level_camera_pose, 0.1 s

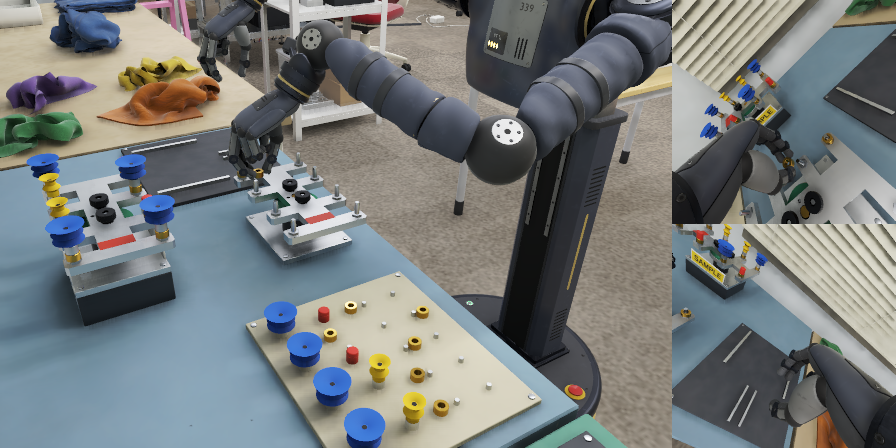R -214 365 1188, 1 100 0, -87 0 -49, 37, tips 15 21 124, 24 72 125, 6 73 125, -10 40 66, -21 39 59. L -123 430 883, 0 100 1, 94 -1 34, 11, tips 16 -34 124, 23 -60 125, 7 -61 125, -10 -43 56, -22 -42 51. Base. Camera 547, 0 52 85, 100 -1 0
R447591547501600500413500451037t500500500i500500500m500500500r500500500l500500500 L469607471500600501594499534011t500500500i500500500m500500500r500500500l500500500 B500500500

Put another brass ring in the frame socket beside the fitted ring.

Rm500500501l499500500 L467609472500600501594500534000t500493498i499503499m500503499l501501501
